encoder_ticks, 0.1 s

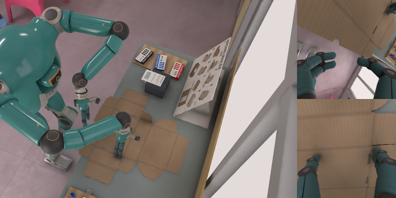R joints 99 41 -85 75 91 -76 146, 564 -99 16, 1 0 -100, -1 -100 0, 126, tips 0 -76 145, 12 74 146, -12 75 146. L joints 107 37 -98 128 -132 53 69, 346 -79 31, 24 -45 -86, 42 -75 51, 46, tips 0 32 129, 12 -31 131, -12 -31 130. Torso joints 444. Base. Camera 813 -632 1358, -14 52 -84, 93 36 6
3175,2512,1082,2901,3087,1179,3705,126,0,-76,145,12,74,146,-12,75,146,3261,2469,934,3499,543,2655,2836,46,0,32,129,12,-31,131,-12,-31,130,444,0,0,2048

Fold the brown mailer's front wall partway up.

3161,2505,1077,2890,3082,1193,3699,118,0,-68,149,12,66,150,-12,59,151,3265,2472,934,3497,549,2651,2830,45,0,32,130,12,-31,130,-12,-31,131,443,0,0,2048
